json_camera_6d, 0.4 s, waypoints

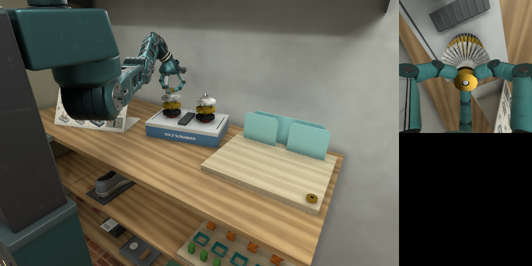R -138 -195 1182, 0 89 46, -95 14 -29, 28, tips 0 -22 135, 20 11 135, -20 11 135. Base. Camera 1366, 0 -89 -45
{"arm": {"position": [-0.138, -0.195, 1.182], "rotation": [0.325, 0.432, -0.841, -0.946, 0.145, -0.291], "gripper": 0.028, "thumb": [0.000, -0.022, 0.135], "index": [0.020, 0.011, 0.135], "middle": [-0.020, 0.011, 0.135]}, "base": [0.000, 0.000, 0.000]}

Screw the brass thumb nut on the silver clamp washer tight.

{"arm": {"position": [-0.138, -0.195, 1.182], "rotation": [0.326, 0.431, -0.842, -0.945, 0.145, -0.292], "gripper": 0.035, "thumb": [0.000, -0.024, 0.134], "index": [0.023, 0.013, 0.135], "middle": [-0.022, 0.013, 0.135]}, "base": [0.000, 0.000, 0.000]}
